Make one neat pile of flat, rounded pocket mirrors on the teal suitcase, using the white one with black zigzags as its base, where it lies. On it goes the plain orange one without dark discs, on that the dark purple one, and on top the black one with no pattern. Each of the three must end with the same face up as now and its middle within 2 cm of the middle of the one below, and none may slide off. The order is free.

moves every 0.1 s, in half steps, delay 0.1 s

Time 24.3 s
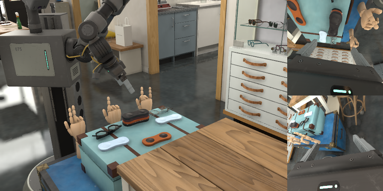C523 R330622506569562463438525426110e230600557 L479613541543588521455500589110e480512562

hold
hold
hold
hold
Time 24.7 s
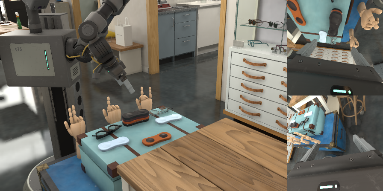C523 R330622506569562463438525426110e230600557 L479613541543588521455500589110e480512562

hold
hold
hold
hold
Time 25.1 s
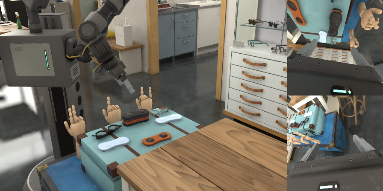C523 R330622506569562463438525426110e230600557 L479613541543588521455500589110e480512562

done
